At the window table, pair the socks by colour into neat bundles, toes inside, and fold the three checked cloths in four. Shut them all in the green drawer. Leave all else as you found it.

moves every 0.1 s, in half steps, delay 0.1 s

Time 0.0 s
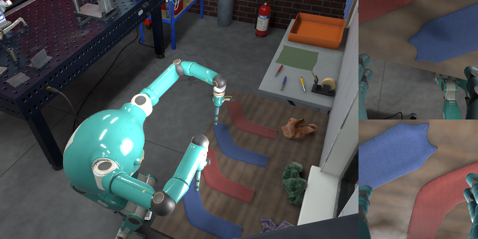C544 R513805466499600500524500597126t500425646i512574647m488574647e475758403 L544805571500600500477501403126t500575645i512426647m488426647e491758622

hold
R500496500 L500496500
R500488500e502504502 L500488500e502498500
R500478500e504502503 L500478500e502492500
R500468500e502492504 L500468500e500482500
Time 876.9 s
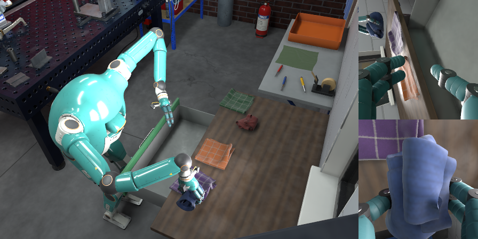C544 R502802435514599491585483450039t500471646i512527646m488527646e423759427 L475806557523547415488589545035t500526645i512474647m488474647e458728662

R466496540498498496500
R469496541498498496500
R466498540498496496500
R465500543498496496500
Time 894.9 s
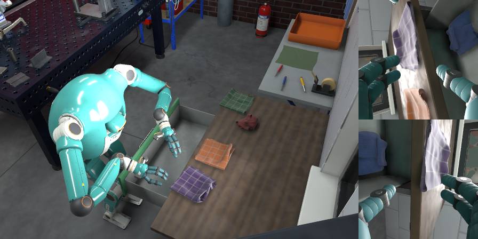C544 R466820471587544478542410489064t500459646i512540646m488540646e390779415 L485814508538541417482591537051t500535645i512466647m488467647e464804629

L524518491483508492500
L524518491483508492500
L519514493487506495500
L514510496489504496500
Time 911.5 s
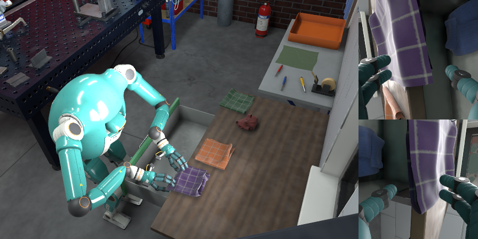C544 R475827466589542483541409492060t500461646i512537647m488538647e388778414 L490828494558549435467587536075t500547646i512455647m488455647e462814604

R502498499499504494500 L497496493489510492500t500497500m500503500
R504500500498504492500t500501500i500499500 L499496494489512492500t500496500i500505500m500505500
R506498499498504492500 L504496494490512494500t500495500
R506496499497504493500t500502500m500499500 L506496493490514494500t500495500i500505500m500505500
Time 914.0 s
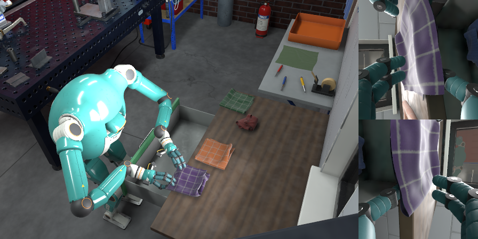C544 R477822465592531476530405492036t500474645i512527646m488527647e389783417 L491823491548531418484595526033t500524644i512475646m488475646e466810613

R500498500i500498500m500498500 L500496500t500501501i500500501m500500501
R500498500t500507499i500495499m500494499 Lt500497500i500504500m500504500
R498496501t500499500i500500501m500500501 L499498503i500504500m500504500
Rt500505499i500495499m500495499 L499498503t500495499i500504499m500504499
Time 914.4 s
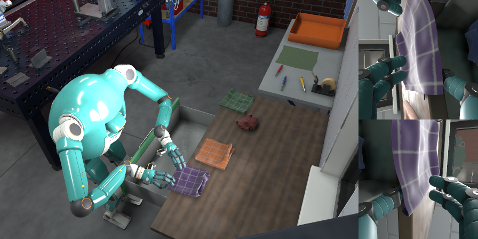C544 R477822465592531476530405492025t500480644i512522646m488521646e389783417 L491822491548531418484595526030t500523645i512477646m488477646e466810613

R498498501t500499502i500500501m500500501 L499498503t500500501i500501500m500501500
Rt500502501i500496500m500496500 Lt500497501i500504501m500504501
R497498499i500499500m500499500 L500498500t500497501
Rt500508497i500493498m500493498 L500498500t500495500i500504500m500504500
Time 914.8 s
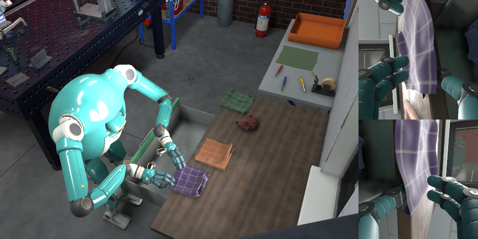C544 R477821466592531476530405492022t500481645i512520646m488519647e389783416 L491821491548531418484595526024t500520646i512480647m488480647e466810613

Rt500502500i500497500m500497500 L498496501t500495499i500504499m500504499
R500500500t500506498i500496499m500495499 Lt500490496i500508497m500508497
Rt500498501i500501501m500501501 Lt500485494i500512496m500512496
Rt500502500i500498500m500498500 Lt500489496i500509497m500509497
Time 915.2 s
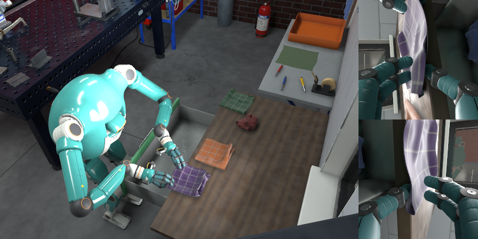C544 R477821465592531476530405492013t500486644i512516646m488515646e388782416 L490821491548531418484595526009t500513644i512486645m488486645e466810613

Rt500497502i500501501m500501501 Lt500498500i500502500m500502500
Rt500498501i500500501 Lt500501501i500500501m500500501
Lt500502501i500499501m500499501
Lt500502502
Lt500503502m500499501
Li500499501
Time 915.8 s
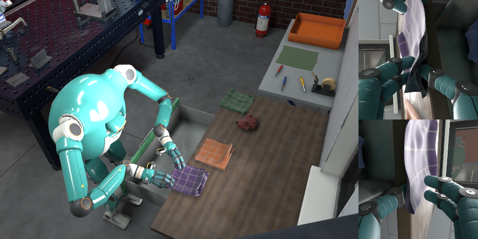C544 R476821465592531476530405492016t500483645i512516647m488515647e388782416 L490821491548531418484595526004t500510644i512489645m488489645e466810613

hold
Lt500505501i500496501m500497501
Rt500501500i500498500m500499500 Lt500503501i500498501m500498501
Rt500505499i500496499m500496499
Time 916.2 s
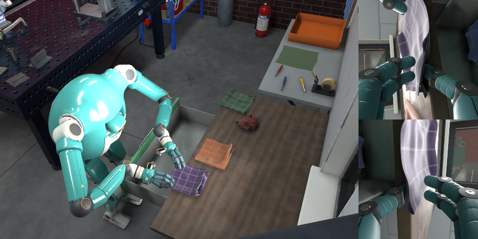C544 R476821465592531476530405492016t500483645i512516647m488515647e388782416 L490821491548531418484595526007t500512645i512488646m488488646e466810613

R498500501t500501500i500499500m500499500 L501502502t500501501i500501500m500501500
Rt500507497i500494498m500494498
Rt500501500i500499500m500499500 Lt500499500i500502499m500502499
Rt500507497i500494498m500494498 L500502500t500495498i500504498m500505498
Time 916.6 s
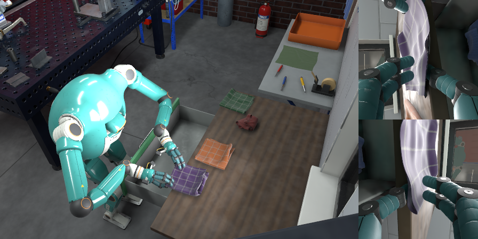C544 R476821466592531476530405492010t500486645i512513646m488513646e388783416 L490821492548531418484595526009t500513646i512487647m488487647e466810614

Rt500513494i500490496m500490496 Lt500491496i500507497m500507497
Rt500518491i500486494m500486494 Lt500490495i500508497m500508497
Ri500487495m500488495 Lt500494497i500505498m500505498
R498502501t500517491i500486494m500486494 Lt500491496i500507498m500508497
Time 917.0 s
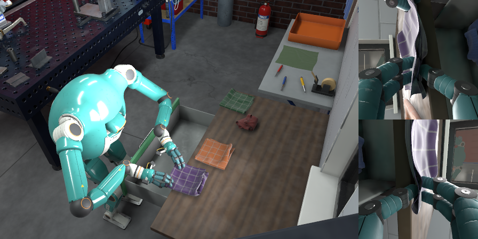C544 R476821466592531476530405492000t500492643i512508645m488509645e388782416 L490821492548531418484595526001t500509644i512491645m488491645e466810614

Re504494498 L498500501t500489495i500508497m500509497
Rt500518491 Lt500486493i500510496m500511495
Lt500485493i500511496m500512495
Rm500485493
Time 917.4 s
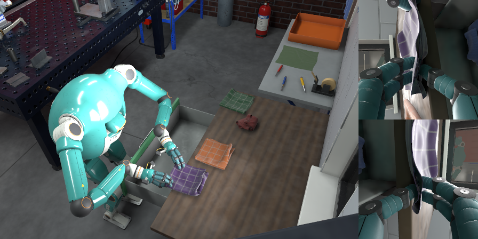C544 R476821466592531476530405492000t500492643i512508645m488509645e389782416 L490821492548530418484595526001t500509644i512492645m488491645e466810614

Ri500486493m500484493 Lt500484492i500511495
Rt500518490 Li500512495m500513495
Lt500483491m500514494
R498500501 Lt500482491
R496500502 L497500504t500482490i500513494m500515493
R493500503 L494500505t500481490
R489502505 L489502505i500514494m500516493
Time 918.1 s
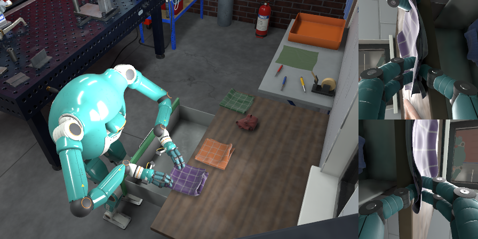C544 R476821466592531476530405492000t500492643i512508645m488509645e389782416 L490821492548531418484595526000t500509644i512492645m488491646e465810614

R486502507 L487502506t500480489
R484500508 L484502508i500515493
R484500508 L484500508m500517492
R484502508 L484500508
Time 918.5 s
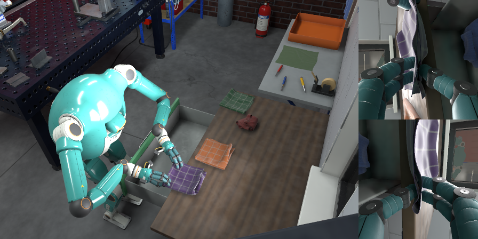C544 R473821467592531476530405492000t500492643i512508645m488509645e387783416 L487822493548531418484595526000t500509644i512492645m488491646e463811615

R484502508 L484502508
R486502507 L486502507
R491500504 L489500505
R495500503
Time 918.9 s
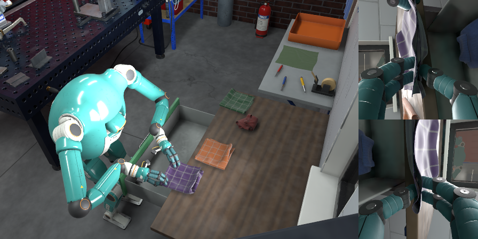C544 R469822469592531476530405492000t500492643i512508645m488509645e386785417 L484822495548531418484595526000t500509644i512492645m488491646e461812617

hold
hold
R502492499503500505500 L500492500503500505500
R502484499505500511500 L502484499505500511500
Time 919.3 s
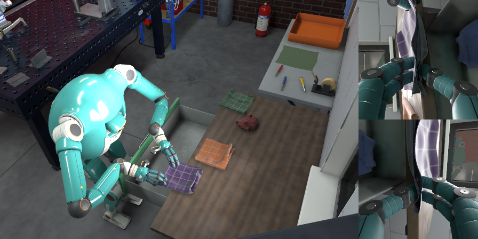C544 R469822469592531476530405492000t500492643i512508645m488509645e385785417 L483822495548531418484595526000t500509644i512492645m488491646e461812617

R503474501509500518500e520464486 L503474501509500518500
R504466500510500522500e525452484 L503466501512502521500
R504462500511500523500 L503462501513502523500
R504462500512500525500 L503462501512500525500
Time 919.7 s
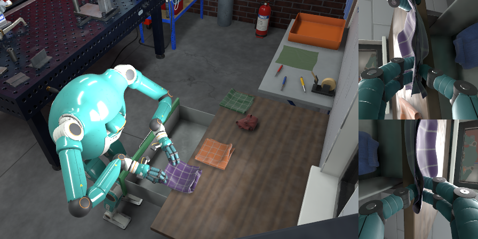C544 R469817469588543478541410487000t500492643i512508645m488509645e389778414 L483817495544541420473591532000t500509644i512492645m488491646e469807615

R504464503512500525500 L503464501512500525500
R504462503512500525500 L501462502511502523500
R504464503511500523500 L503462505511500523500
R503464505510500522500 L503466507512500521500e535456486
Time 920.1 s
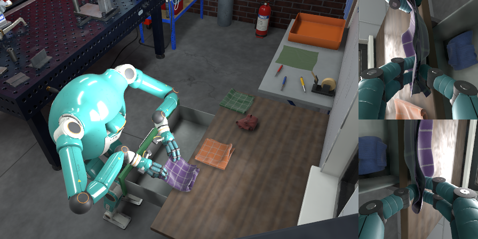C544 R470809469578560482557420480000t500493643i512508645m488509645e393767412 L484809496534554423457582539000t500509644i512492645m488491646e478799610

R503464507509500520500 L503466505511500519500
R503464505509500520500 L504464505509500520500
R503466505509500520500 L503466505509500520500
R503466505509500520500 L503464507509500520500
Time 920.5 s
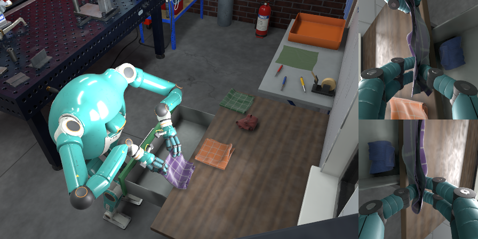C544 R470801471568573487568432474000t500493643i512508645m488509645e397757412 L484802497525565428445571544000t500509644i512493645m488491646e485791607

R502466508509500518500 L502466508508502516500
R501468511507500514500 L501468511506502513500
R500472513505500511500 L499472512505500511500
R500474513504500509500 L499472512505500511500
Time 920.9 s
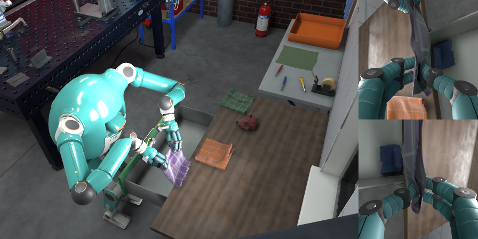C544 R470794473558581492577443471000t500493643i512508645m488509645e401751412 L484794499516571432437561549000t500509644i512493645m488491646e489784605

R499478512504500509500 L500476513504500509500
R501484511504500509500 L502482513503500507500
R502504510 L502506508503500505500
R505528506 L505528506
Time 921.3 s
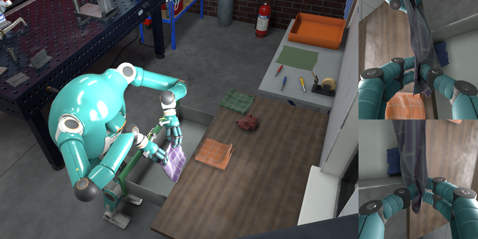C544 R470789475552585495580449469000t500493643i512508645m488509645e404748414 L484789502511574434433555550000t500509644i512493645m488491646e490780605

R506540504 L507540506
R507538506 L507538506
R505538506 L505538506
R504538505 L504538505
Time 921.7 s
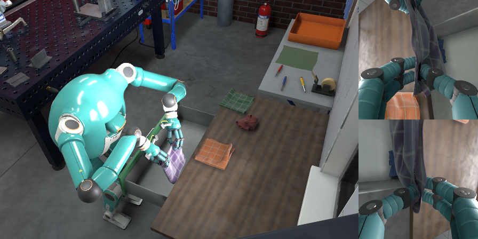C544 R471796477551586495581450469000t500493643i512508645m488509645e405752415 L485796503511575435432554550000t500509644i512493645m488491646e488784608

R504540505 L506540504
R504538503 L505540502
R503538501499500498500 L503538501499500498500
R503540501 L502538499
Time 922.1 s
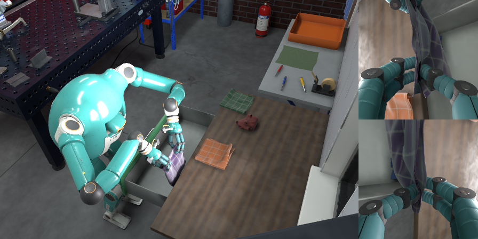C544 R472805478552586495581450469000t500493643i512508645m488509645e406758416 L486805504511575435432554550000t500509644i512493645m488491646e485788612

R502540499e496518502 L502540499499500498500
R502540499499500498500e496516502 L504540498
R502538499 L502538499499500498500
R502538499 L502538499
